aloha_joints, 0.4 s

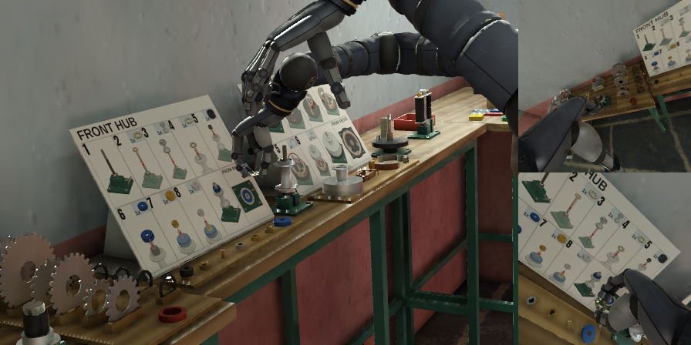R joints 92 39 -91 100 -126 86 -94, 610 -181 980, 1 0 -100, 92 -39 1, 20, tips 15 28 124, 23 63 125, 6 62 125, -10 42 56, -22 41 51. L joints 99 73 -58 113 85 -98 37, 465 353 1190, 0 0 -100, -100 0 0, 96, tips 15 12 123, 21 -106 124, 4 -106 125, -13 -107 122, -28 -104 102. Torso joints 670. Base. Camera 362 1483 1353, 14 -97 -22, -99 -13 -7
[1.727, 1.280, -1.009, 1.967, 1.480, -1.704, 0.643, 1.00, 0.015, 0.012, 0.123, 0.021, -0.106, 0.124, 0.004, -0.106, 0.125, -0.013, -0.107, 0.122, -0.028, -0.104, 0.102, 1.599, 0.675, -1.594, 1.744, -2.200, 1.501, -1.640, 0.21, 0.015, 0.028, 0.124, 0.023, 0.063, 0.125, 0.006, 0.062, 0.125, -0.010, 0.042, 0.056, -0.022, 0.041, 0.051, 0.670, 0.000, 0.000, 0.000]

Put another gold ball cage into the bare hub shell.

[1.727, 1.280, -1.009, 1.968, 1.480, -1.705, 0.643, 1.00, 0.015, 0.012, 0.123, 0.021, -0.106, 0.124, 0.004, -0.106, 0.125, -0.013, -0.107, 0.122, -0.028, -0.104, 0.102, 1.650, 0.928, -1.560, 1.859, -2.136, 1.478, -1.790, 0.06, 0.015, 0.037, 0.122, 0.023, 0.057, 0.124, 0.006, 0.058, 0.124, -0.011, 0.042, 0.057, -0.022, 0.042, 0.051, 0.670, 0.000, 0.000, 0.000]
